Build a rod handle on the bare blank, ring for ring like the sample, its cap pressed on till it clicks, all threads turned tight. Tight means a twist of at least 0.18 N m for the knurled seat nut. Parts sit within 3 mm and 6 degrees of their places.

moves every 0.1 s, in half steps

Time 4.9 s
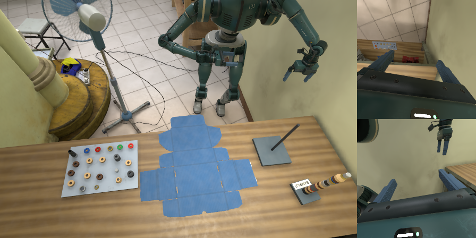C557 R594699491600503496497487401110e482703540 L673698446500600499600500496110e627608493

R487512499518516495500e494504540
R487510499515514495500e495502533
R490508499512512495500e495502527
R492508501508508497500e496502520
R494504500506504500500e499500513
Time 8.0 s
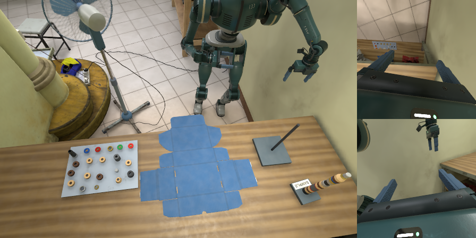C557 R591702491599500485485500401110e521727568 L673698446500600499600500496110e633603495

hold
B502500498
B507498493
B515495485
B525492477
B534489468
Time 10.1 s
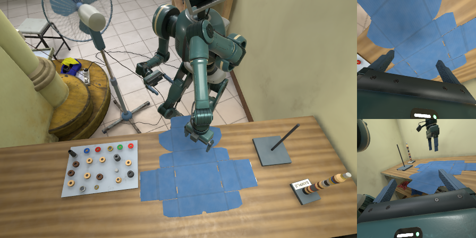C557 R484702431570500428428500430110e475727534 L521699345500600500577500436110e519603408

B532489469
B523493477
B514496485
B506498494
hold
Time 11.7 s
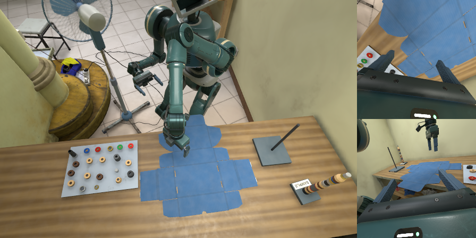C557 R470702429563500423423500437110e469727533 L501698340499600500572500430110e503603404

E621521
E641524
E649525
E646525
E630522
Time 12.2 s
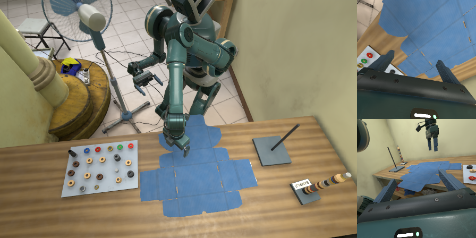C557 R470702429563500423423500437110e469727533 L501698340499600500572500430110e503603404

E604518
E569512
hold
hold
hold
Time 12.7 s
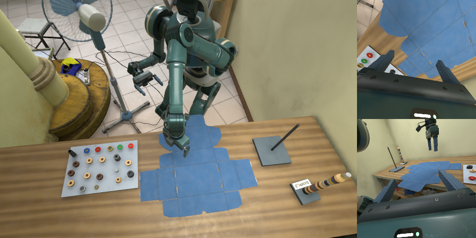C557 R470702429563500423423500437110e469727533 L501698340499600500572500430110e503603404

hold
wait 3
L502500499
L504498494497502499500
L509496485493508494500
L515492474492512490500
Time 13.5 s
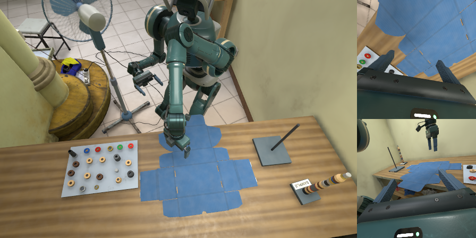C557 R470702429563500423423500437110e469727533 L502698339501600498570498429110e503603404

L523490462488516486500e502502495
L529484451482522484500e504500494
L534478440479528481500e500502496
L537470433477532475500e496506495
L539460421474536470500e498506494
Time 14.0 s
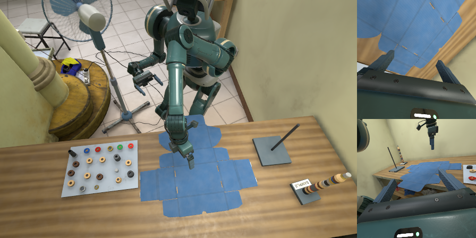C557 R470702429563500423423500437110e469727533 L511692323517596477547472417110e503604402

L540450414472540464500e498508494
L539438406472544460500e497508493
L535426401470550454500e495510493
L528412395470554448500e495510493
L519398395470556443500e495512493
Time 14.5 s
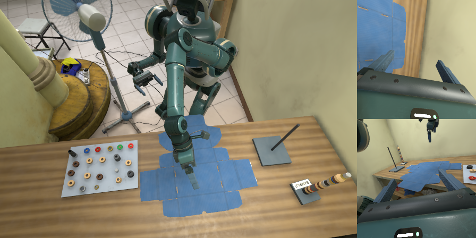C557 R470702429563500423423500437110e469727533 L520673298535574443491442419110e503606400

L507388397469558437500e494510492
L493378401471560430500e494512492
L477370408473562425500e494514492
L462368418474562418500e494514492
L444368428474562411500e494514492
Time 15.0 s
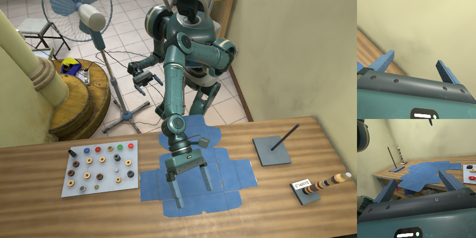C557 R470702429563500423423500437110e469727533 L515640274530532410418460459110e502609397

L428374441476560406500e494516492
L414390456479558403500e494518492
L405404470481556397500
L400422483484552394500
L397442493486548389500
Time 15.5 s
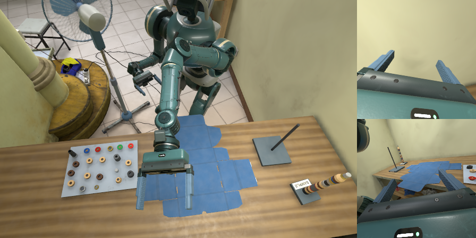C557 R470702429563500423423500437110e469727533 L492614265495504400411545507110e501612395

L402460500488544388500e494518490
L412480506488540388500e491524489
L424502510492536386500e494522490
L444518510494530388500e499516487
L470532510498524390500e499512487
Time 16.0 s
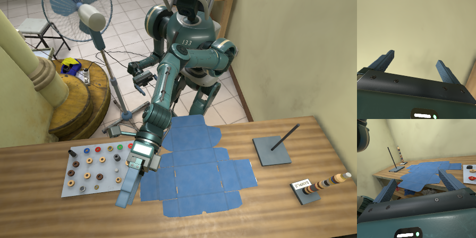C557 R470702429563500423423500437110e469727533 L472613267472518406499598519110e500616392

L495546509503520393500e502510488
L518550506507516397500e505508487
L535548507510512400500e505508487
L549542508513508406500e505508487
L558532508512504410500e504508490
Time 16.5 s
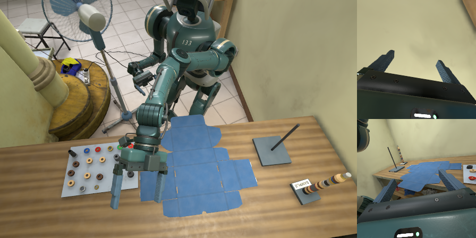C557 R470702429563500423423500437110e469727533 L480625269491545411579558521110e501619389

L564522508513500417500e504508490
L565512510513496423500e504508490
L566502512512494430500e502508490
L564496512512494436500e503508492
L560490514511492443500e501506493
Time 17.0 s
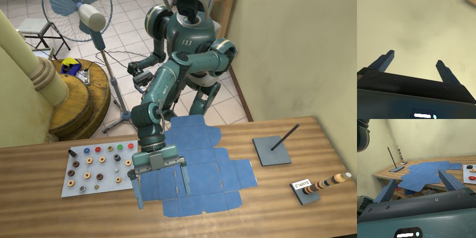C557 R470702429563500423423500437110e469727533 L496627272526550417596495527110e502621387

L553486513510492450500e501506493
L545484514510492457500e503506492
L538484512509492464500e503504492
L531484511506492472500e502502495
L524486510504492479500
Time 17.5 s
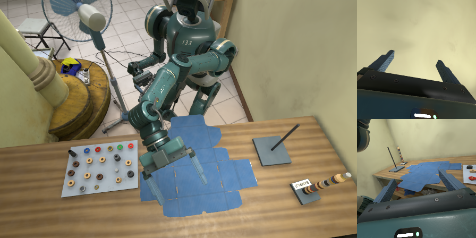C557 R470702429563500423423500437110e469727533 L507623275548543424586461532110e502622385

L516490506502494484500
L508496503502498490500
L503498501
hold
hold
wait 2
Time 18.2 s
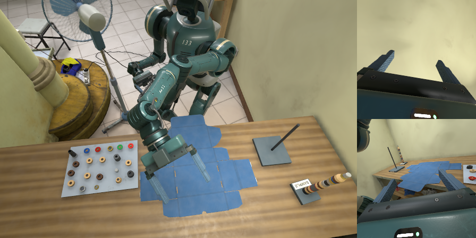C557 R470702429563500423423500437110e469727533 L508622276552541425583456533110e503622385

L504502500
L511502500502498499500
L517504499504496498500
L527504497504496498500
L536506498506494498500e501510493
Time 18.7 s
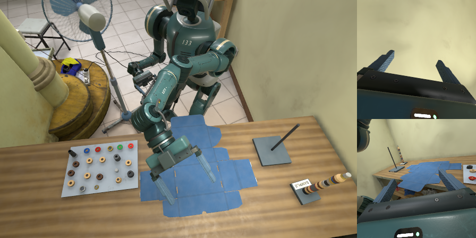C557 R470702429563500423423500437110e469727533 L513622275554543427582454534110e503622384

L542506498506494498500e502514490
L547508498507492497500e506514489
L554504499507492495500e504512490
L557500502507492495500e504514488
L560500503507492497500e505516487
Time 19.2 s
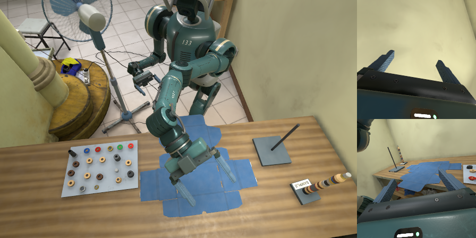C557 R470702429563500423423500437110e469727533 L526623275560545434578449537110e504626381

L560494503507494497500e508516484
L561488505505494496500e506520484
L558484508504496494500e506522482
L553476508504498494500e510522483
L547470509502500495500e512520482
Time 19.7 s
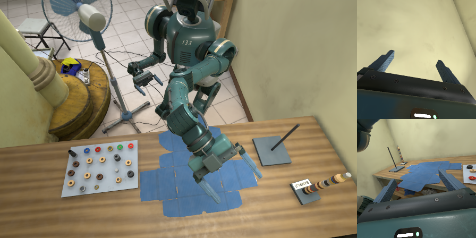C557 R470702429563500423423500437110e469727533 L541619277564545438575445537110e506631377

L541462511499504492500e506522484
L530456514498508490500e506528484
L516448513496510486500e510530483
L503444512496514484500e514530481
L486440514494520481500e509532485
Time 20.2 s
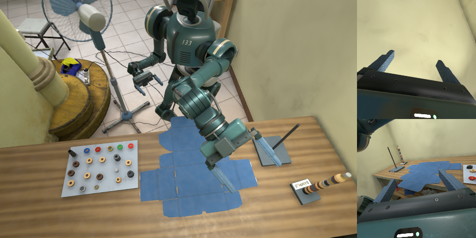C557 R470702429563500423423500437110e469727533 L546606280563536431571437531110e509638373

L468436516494524476500e510532487
L449434517494528470500e512534486
L430438518494532466500e512532486
L411446520495534461500e512536488
L391456524495538457500e511536489
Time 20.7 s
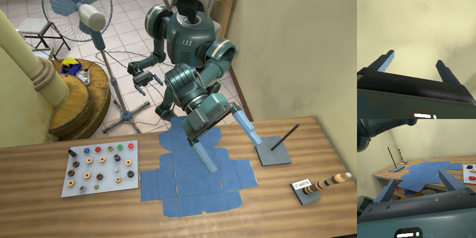C557 R470702429563500423423500437110e469727533 L528590286549515414555418517110e511646369

L375470528496540450500e514540488
L358488533500542444500e516542491
L349508537503544440500e516538491
L340530543504546436500e516538491
L335554547505544433500e520540492
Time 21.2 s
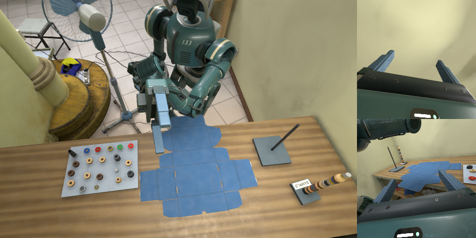C557 R470702429563500423423500437110e469727533 L494590295519500402514401503110e515656367

L338580553506544430500e517538493
L344602558509544429500e517536495
L358620564509542429500e517532495
L372638567511542428500e518534497
L388654569511540428500e518532497
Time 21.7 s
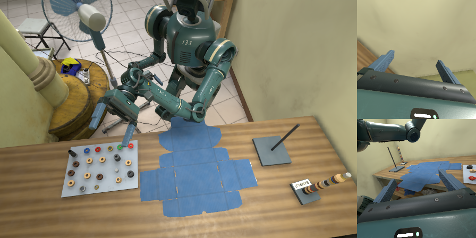C557 R470702429563500423423500437110e469727533 L451623312479510403445416503110e519666366

L408660571512538430500e520528496
L430664572513536432500e518528497
L449664571514534436500e519528499
L466660568514532440500e517526499
L482648566514530444500e517522499
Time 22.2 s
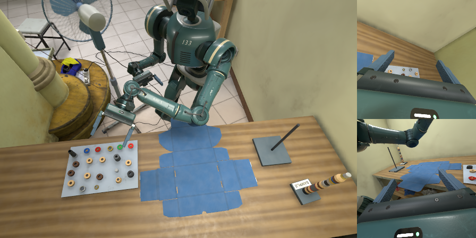C557 R470702429563500423423500437110e469727533 L437666331464538415411460519110e524673365

L494640563513528449500e515520500
L505624559511524454500e514514498
L513610551512520460500e513514499
L514592544510518466500e511514500
L515574537508516473500e509512501
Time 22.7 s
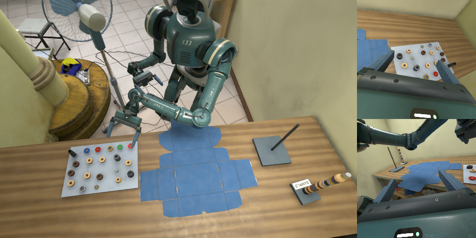C557 R470702429563500423423500437110e469727533 L438693344466557425407490534110e528677365

L514558529508512477500e506506500
L512540519506508484500
L507524512502504490500
hold
hold
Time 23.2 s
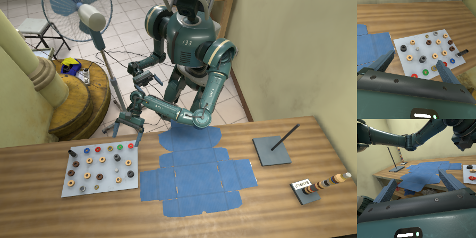C557 R470702429563500423423500437110e469727533 L441703348469564430408500540110e529679365

hold
R500500500500500500460 L503510486500500500460
R500500500500500500460 L505522470500502500460
R500500500500500500460 L509542449500502500460
R500500500500500500460 L510556431500504500460
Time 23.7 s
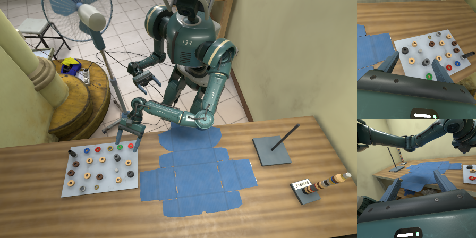C557 R470702429563500423423500437083e469727533 L442709341469564430409500541082e532680365

R500500500500500500460 L512566419500506500460
R500500500500500500464 L511570417501508502468
L510572424501508502500
L507570434500508500500
L502556454
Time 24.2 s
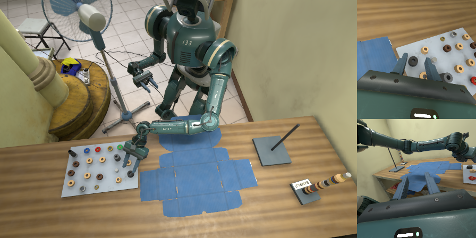C557 R470702429563500423423500437042e469727533 L445727321464565432412500547045e538684364

L498540475
L496520491
hold
hold
hold
L499514503
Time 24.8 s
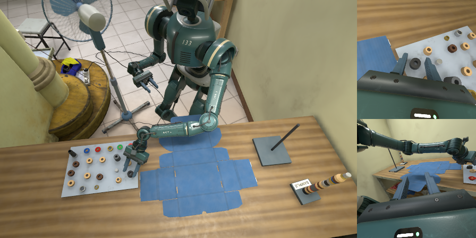C557 R470702429563500423423500437042e469727533 L444731319464564432412500547045e538685365

L499526503
L499528503
L498520501
L498512501
hold
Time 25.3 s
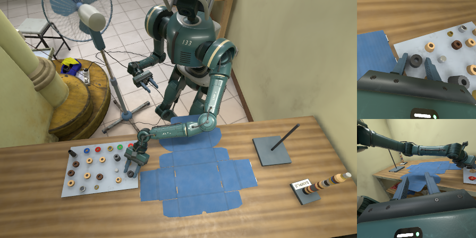C557 R470702429563500423423500437042e469727533 L444737319464564432412500547045e537688367

hold
L500498500500502500479
hold
hold
L500500500
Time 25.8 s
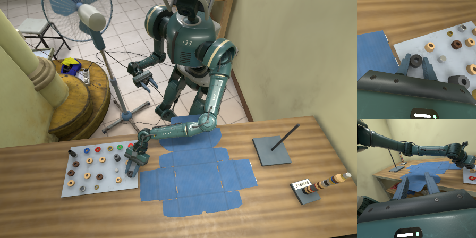C557 R470702429563500423423500437042e469727533 L444736319463564433412500548032e537687366

L500498500
L500484500
L500466500500500500490
L503438497502502499500
L506418493504504498500
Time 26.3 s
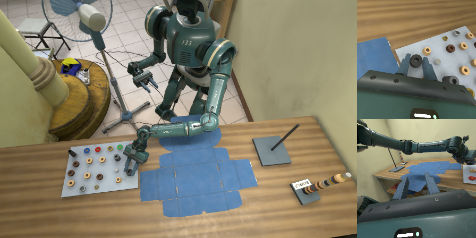C557 R470702429563500423423500437042e469727533 L444727319463565434413500549032e538685365

L509402490504504498500
L509396490502504499500
L509392490502506499500
L510390487
L512390486500504500500
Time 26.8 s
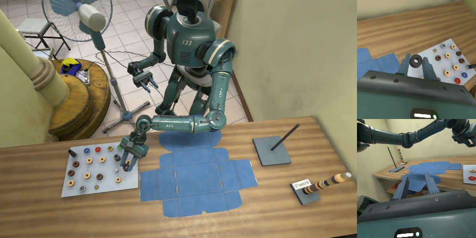C557 R470702429563500423423500437042e469727533 L447699316461566436415499552032e542673359

L510390487498504501500
L511392485498504501500
L511392485498504501500
L510398487498504501500
L509408490498502501500
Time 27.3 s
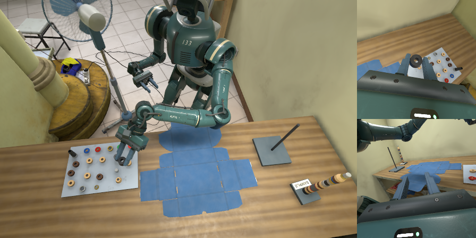C557 R470702429563500423423500437042e469727533 L450671313458565437417500555032e543661357

L507432491
L504456494
L501480497
hold
L500500500
hold
B499500501
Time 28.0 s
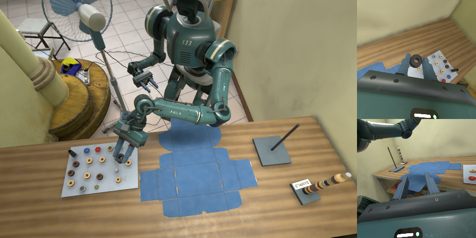C557 R470702429563500423423500437042e469727533 L450663312458565437417500555032e542656357

B496502506
B491504517
B484507531
B478510543
B472512553
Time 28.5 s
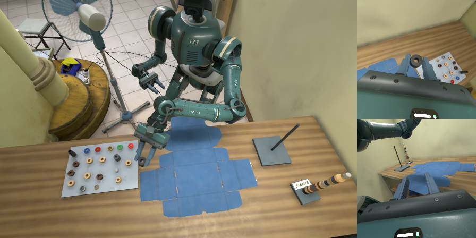C557 R483702427571500429429500429042e472727531 L475663308464565433412500547032e558656361

L502498499 B467514562
B462515571
B460516575
B458516578
B458516579
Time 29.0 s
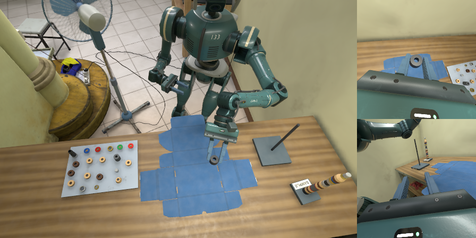C557 R519702428587500451451500413042e480727525 L543663312483565426402499522032e607656384

B458516578
B461515575
B464514569
B468513561
B472512552
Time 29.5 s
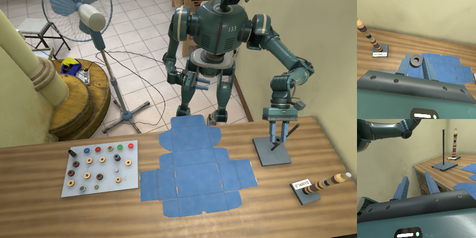C557 R551702438597500474474500403042e489727523 L603663332502565424400499497032e649656419

B478509541
B485507530
B492504517
hold
hold
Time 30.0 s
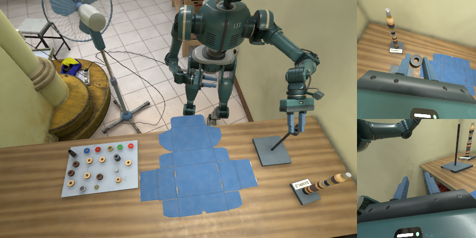C557 R560702443598500482482500402042e492727522 L620663341508565424401499489032e662656434

hold
hold
hold
L514498509500498500500
L531498520500496500500
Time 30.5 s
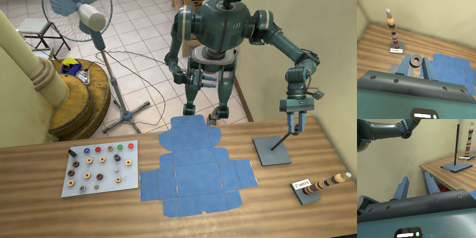C557 R559702442598500482482500402042e492727522 L622663341509565424401500488032e662656434

L553500531500492500500
L565502535500488500500
L556508528500488500500
L539512516500490500500
L519508506
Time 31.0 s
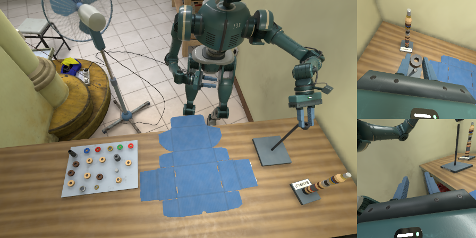C557 R559702443598500482482500402042e492727522 L635664348516564425402500479032e672658441

hold
L500502500
hold
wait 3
L498500499
hold
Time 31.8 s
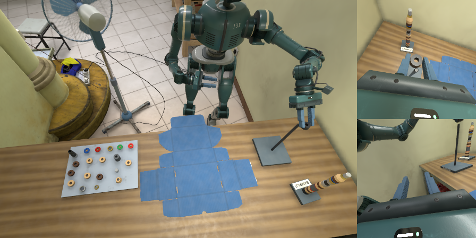C557 R559702443598500482482500402042e492727522 L635665348516564425402500479032e672658441

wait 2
L499500502
L496500505
L495502509
L495502511
L495504511
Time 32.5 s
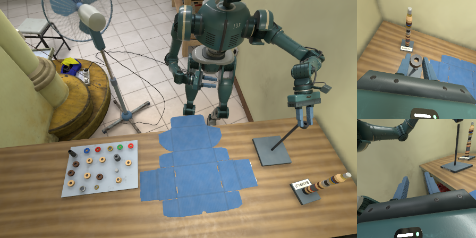C557 R559702443598500482482500402042e492727522 L634665350516564425402500479032e672658442

L495504509
L495502509
L495502511
L495502509
L496502505
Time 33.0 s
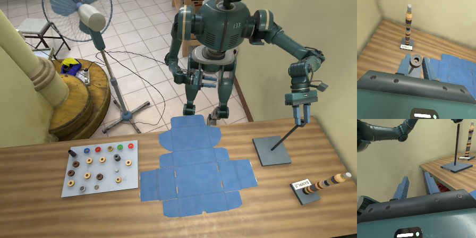C557 R559702443598500482482500402042e492727522 L632666352516564425402500479032e673659442

L497504501
L497508501
L500512500
L500512500
L500512500
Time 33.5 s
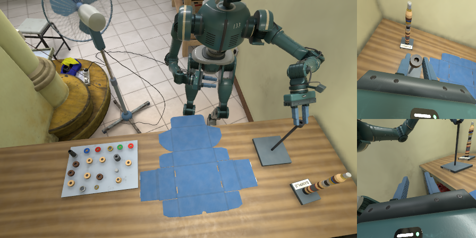C557 R559702443598500482482500402042e492727522 L632668353516564425402499479032e673659443

L500510500
hold
hold
hold
L500516500
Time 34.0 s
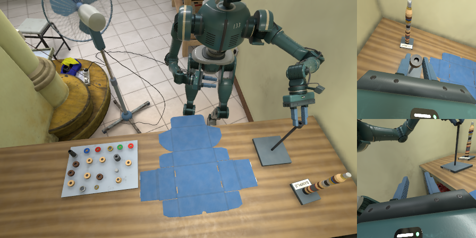C557 R559702443598500482482500402042e492727522 L632669353516564425402500479032e674660443

L500536500
L500562500
L500578500
L500592500
L500598500
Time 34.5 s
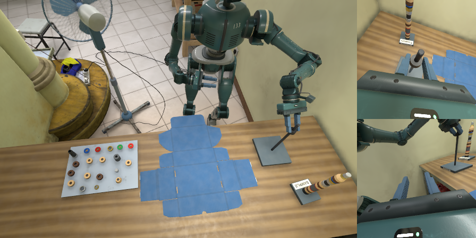C557 R559702443598500482482500402042e492727522 L632685352516564425402500479032e675667445

L500602500
L500602500
L500602500
L500602500
L500602500
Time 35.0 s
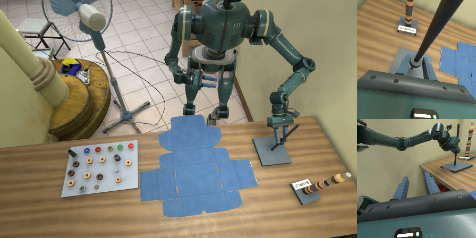C557 R559702443598500482482500402042e492727522 L632712352516564425402500479032e674677449

L500598500
L500586500
L500566500
L500544500
L500528500
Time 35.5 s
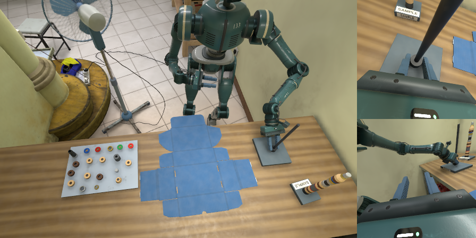C557 R559702443598500482482500402042e492727522 L632732352516564425402500479032e671684450

hold
L500504500
hold
hold
L500502500501500498512
hold
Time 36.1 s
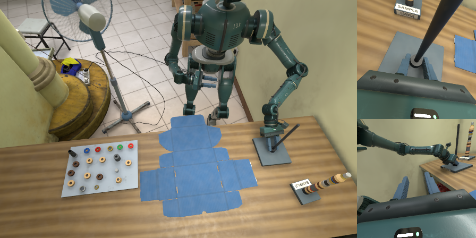C557 R559702443598500482482500402042e492727522 L632734353516564425402500479037e671685450

hold
hold
L498496508
L496490520
L489474534496500499500
